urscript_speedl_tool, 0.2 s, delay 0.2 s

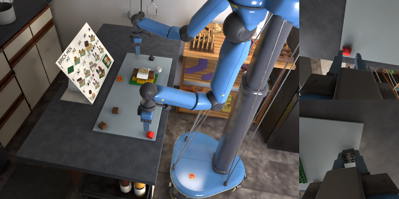R -65 948 1412, 0 100 0, -9 0 100, 30. L 8 922 750, 0 100 0, 19 0 98, 35. Base. Camera 1910, 1 71 71, 100 -2 0

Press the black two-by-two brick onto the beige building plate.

speedl(in_tool([0.011, -0.214, -0.066, -0.01, -0.01, 0.25]), a=5) # right
rq_move(255) # right
speedl(in_tool([0.000, 0.000, 0.000, 0.00, 0.00, 0.00]), a=5) # left
rq_move(161) # left
set_base([0.000, 0.000, 0.00])
